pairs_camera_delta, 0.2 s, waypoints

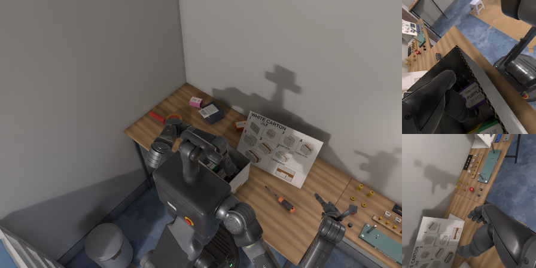R 514 280 1212, -14 -50 86, 75 51 42, 76, tips 15 1 125, 21 92 125, 4 92 125, -12 93 122, -28 93 108. L 120 220 1563, -16 46 87, -70 -68 23, 52, tips 15 -12 124, 21 -79 125, 4 -79 125, -13 -78 122, -27 -76 109. Base. Camera 2273, -3 -62 -78

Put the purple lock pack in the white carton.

R: rotation rx=+0.0 ry=+0.0 rz=+0.1 grip=-1 thumb thumb_x=+0 thumb_y=+1 thumb_z=+0 index index_x=+0 index_y=+0 index_z=+0 middle middle_x=+0 middle_y=+0 middle_z=+0 ring ring_x=+0 ring_y=+0 ring_z=+0 little little_x=+0 little_y=+1 little_z=+0 | L: position x=-1 y=+18 z=+21 rotation rx=+0.0 ry=+0.1 rz=-0.1 grip=-15 thumb thumb_x=+0 thumb_y=-18 thumb_z=-2 index index_x=+0 index_y=+10 index_z=-1 middle middle_x=+0 middle_y=+6 middle_z=-1 ring ring_x=+0 ring_y=+3 ring_z=+0 little little_x=+0 little_y=+0 little_z=+0 | base forward=+0 left=+0 turn_left=+0.0
